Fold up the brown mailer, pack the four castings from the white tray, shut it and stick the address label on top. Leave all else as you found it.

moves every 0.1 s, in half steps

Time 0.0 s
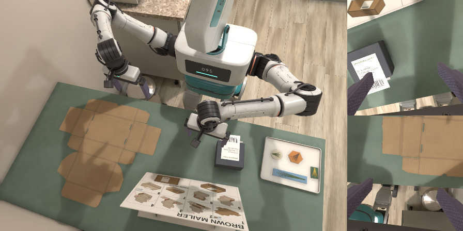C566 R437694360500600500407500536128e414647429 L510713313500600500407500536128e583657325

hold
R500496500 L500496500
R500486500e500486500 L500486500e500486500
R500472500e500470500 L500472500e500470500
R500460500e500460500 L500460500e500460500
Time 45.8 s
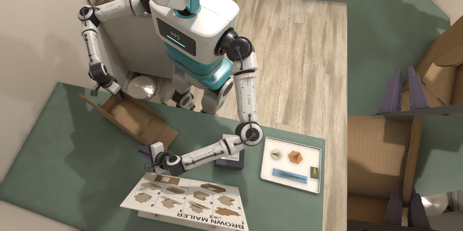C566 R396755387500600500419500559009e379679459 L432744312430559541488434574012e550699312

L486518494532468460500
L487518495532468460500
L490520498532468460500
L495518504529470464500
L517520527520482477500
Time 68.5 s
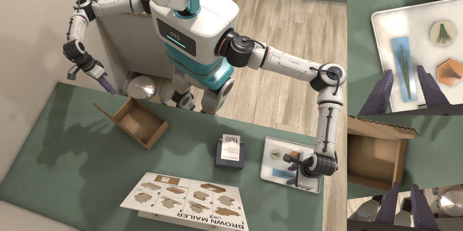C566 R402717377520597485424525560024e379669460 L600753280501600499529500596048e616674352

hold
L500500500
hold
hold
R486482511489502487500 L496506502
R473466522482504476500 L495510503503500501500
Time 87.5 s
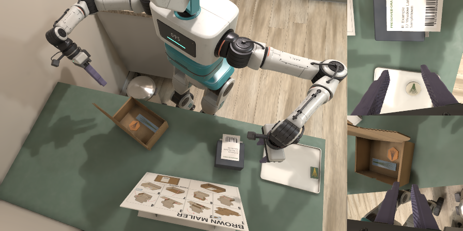C566 R394708383539586468433550555024e379673475 L570729300499600500503500600063e618673356

L620500462499524498500e512500534
L620500462499524498500e506502522
L619502461499522498500e503500510
L617514462499518498500e500498500
L615526462499512498500e498500496
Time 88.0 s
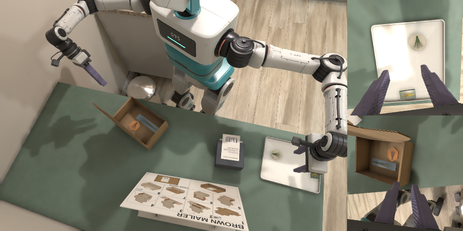C566 R394708383539586468433550555024e379672475 L600730291499600501522500598063e620673362

L600528468498506496500e497500488
L576528474
L545520483
L517508490
hold
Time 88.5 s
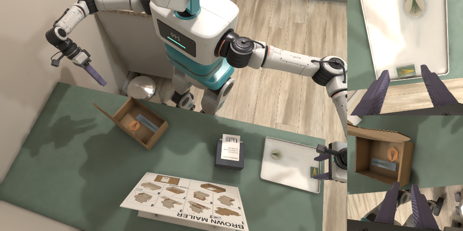C566 R394708383539586468433550555024e379672475 L621736284500600500526500597063e619673359

L499500498
hold
L508514498500498500500
L522538494500496500500
L523556493500496500500
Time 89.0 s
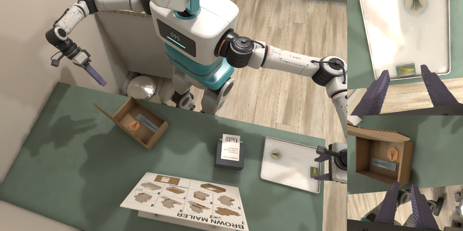C566 R394708383539586468433550555024e379672475 L623740284500600500524500597063e619673358

L518562496500496500500
L510558497
L504552500
L500536500
L500516500
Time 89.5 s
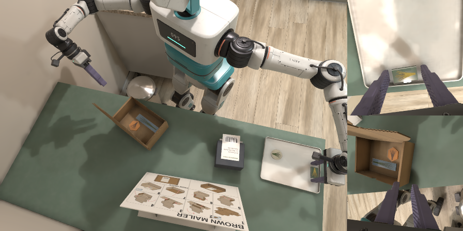C566 R394708383539586468433550555024e379672475 L625754283500600501523499597063e618675356

hold
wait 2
L500500500500500500460
L500500500500500500460
L500500500500500500460
hold
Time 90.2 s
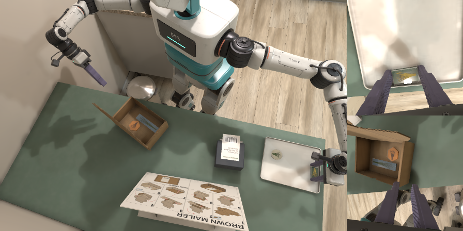C566 R394708383539586468433550555024e379672475 L625755283500600500523500597049e618675357

L500500500500500500490
L500500500500500500490
L500482500500500500490
L500450500e503500510
L495422503
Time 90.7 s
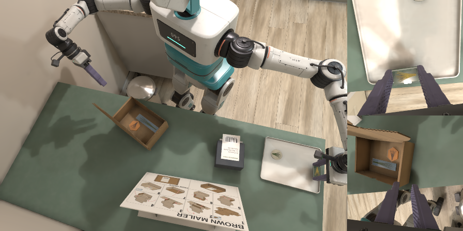C566 R394708383539586468433550555024e379672475 L625747283500600500523500597049e618675357

L487404506
L464410513500502500500
L428432526500506500500
L403458538503508501500e507500523
L388482543503510501500e504510518
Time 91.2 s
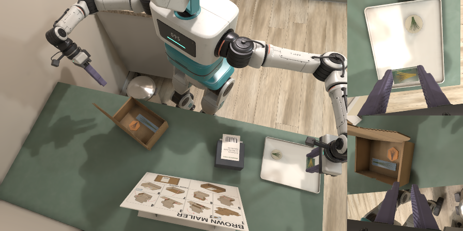C566 R394708383539586468433550555024e379672475 L608729290501600499527500596049e620672363

L379498545503510501500
L376502546502510504500
L376502546502510504500
L378502546502510504500e495502480
L374504543504510503500e486506458
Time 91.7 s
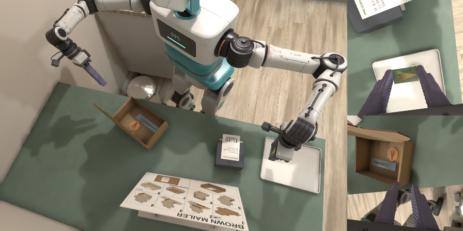C566 R394709383539586468433550555024e379672475 L575729302501600499536500593049e620673362

L368502539503510501500e479498437
L362502531501510502500e467490418
L357502526502510504500
L356502523502510504500
L355502521501510502500
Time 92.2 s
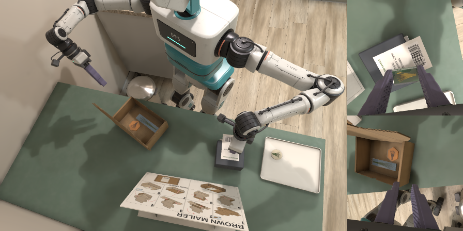C566 R394708383539586468433550555024e379672475 L537729309501600500544500590049e609670339

L360502527501510502500
L368502539501510502500
L378502550501510502500
L387502556501510502500e395486435
L395502564502510504500e391484448
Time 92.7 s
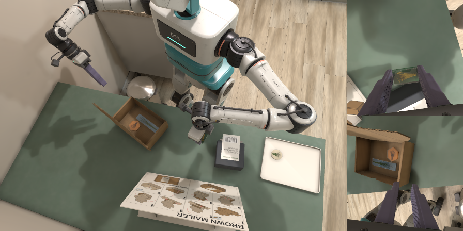C566 R394708383539587468433550555024e379672475 L504730322501600499553500585049e580667314

L400502568501510502500e383488456
L401502570503510501500e379492465
L400500564503508501500e378490477
L397500558501506502500
L395500553501504502500
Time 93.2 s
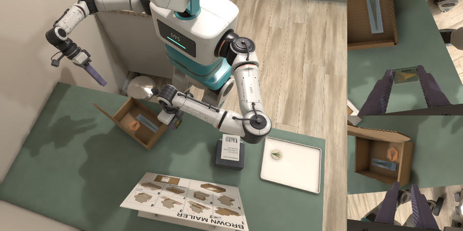C566 R394708383539587468433550555024e379673475 L475730339501600500559499581049e546664306

L392502548501504502500
L389502542
L388500540499502503500e387492532
L388500540499502503500
L388500540499504503500
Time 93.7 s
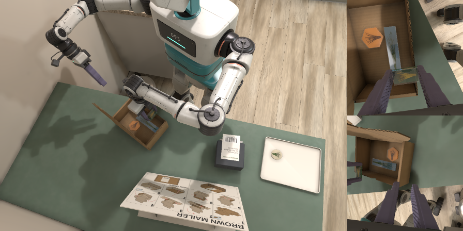C566 R394708383539587468433550555024e379673475 L445730352502600500561499579049e513663313

L388500540
L388502540499502503500
L388506539499502503500
L410530530e435514563
L450568515500502504500e464530535
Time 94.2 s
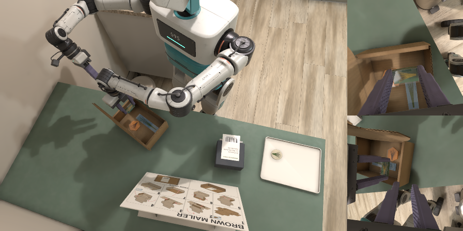C566 R394708383539586468433550555024e379672475 L418735362502600500562499578049e487665332

L479590503e488544512
L495592498e495546504
L500574496
L501552497
L501530497
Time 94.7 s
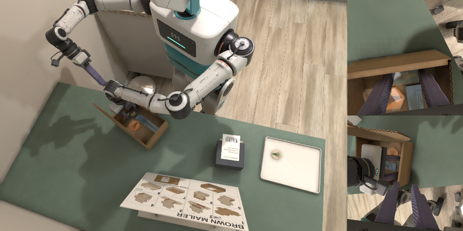C566 R394708383539586468433550555024e379672475 L417755362500600500563500578049e486676334

hold
L500502500
hold
hold
L500502500500500500510
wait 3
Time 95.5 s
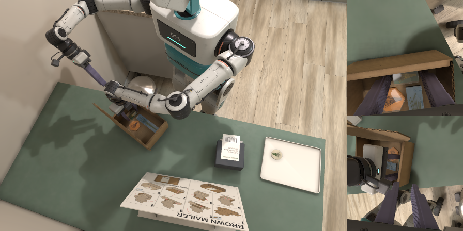C566 R394708383539586468433550555024e379672475 L417755362500600500563500578059e486677335

hold
hold
L500484500
L500454500
L500424500
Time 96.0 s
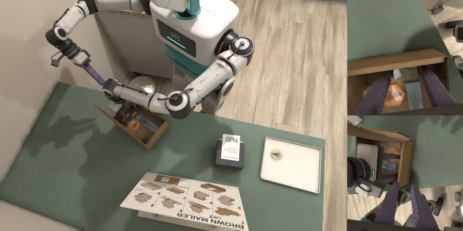C566 R394708383539586468433550555024e379672475 L417749362500600500563500578059e486675334

L500406500
L516412492500498500500
L547430482499494498500e539458461
L579454471499488498500e562464444
L603480464502484499500
